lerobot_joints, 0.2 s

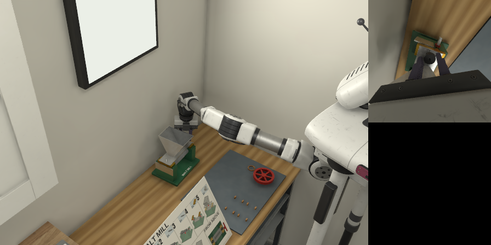R joints -34 101 119 56 65 75 -157, 897 118 141, -1 3 -100, -62 -78 -2, 33. Torso joints 677. Base. Camera -269 1091 1432, 61 -50 -62, -63 -78 1
{"j1.pos": -33.5, "j2.pos": 101.3, "j3.pos": 119.0, "j4.pos": 55.6, "j5.pos": 65.1, "j6.pos": 74.9, "j7.pos": -157.4, "grip.pos": 30, "t1.pos": 676.7, "forward.pos": 0.0, "left.pos": 0.0, "turn_left.pos": 0.0}

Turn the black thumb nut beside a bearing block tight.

{"j1.pos": -33.6, "j2.pos": 101.7, "j3.pos": 119.7, "j4.pos": 56.0, "j5.pos": 64.7, "j6.pos": 74.3, "j7.pos": -164.5, "grip.pos": 30, "t1.pos": 676.7, "forward.pos": -0.2, "left.pos": 0.2, "turn_left.pos": 0.0}
